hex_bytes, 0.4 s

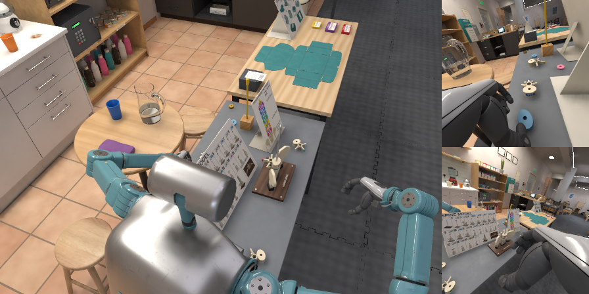R 366 871 612, -47 88 9, 3 -9 100, 58, tips 15 10 124, 24 83 125, 6 84 125. L -186 1234 1090, 44 90 4, 8 0 -100, 31, tips 16 -15 107, 16 -78 108, 6 -43 74. Base. Camera 1988, -3 71 70, 100 4 0

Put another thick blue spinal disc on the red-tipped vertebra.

80080080080080080063580080080080080080080080080080380996D7A28008BEB0D8017EC7FA80280D7FA800800800800800800
